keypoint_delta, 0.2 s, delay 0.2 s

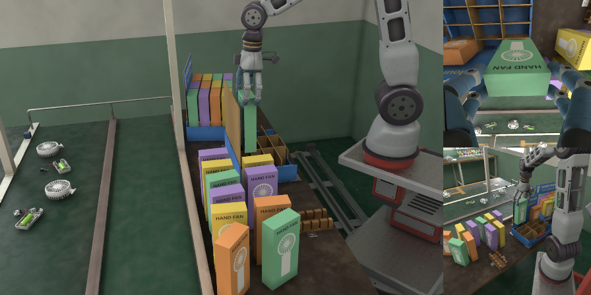R 63 519 1313, -10 99 -2, 17 0 -99, 81, tips 18 -48 146, 18 49 147, -18 49 147, -18 -48 146. Base. Camera 834, -2 47 88, 100 4 0

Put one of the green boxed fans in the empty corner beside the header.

R491527497503500486497500515t500513499i500480499m500479499r500522498 B500500500
